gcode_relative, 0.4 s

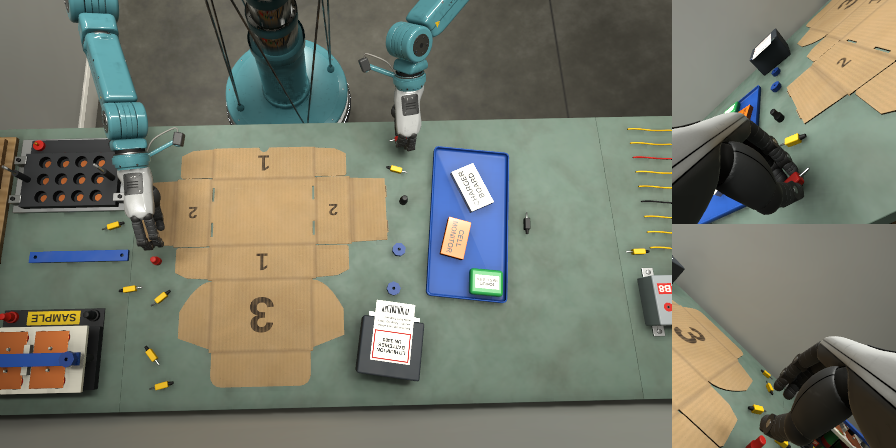R 683 -187 101, 50 4 -87, 86 8 50, 30, tips 15 24 125, 21 69 125, 4 69 125. L 456 314 30, 3 0 -100, -99 -16 -3, 7, tips 15 -33 124, 21 -55 125, 4 -55 125. Base. Camera 898 159 1007, -24 1 -97, 2 100 0

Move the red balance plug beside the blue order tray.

T1 G91 G1 X0.0 Y0.0 Z0.0 A0.0 B0.0 C0.0 S30.0
T2 G91 G1 X0.2 Y8.5 Z-14.6 A0.0 B0.0 C0.0 S0.0
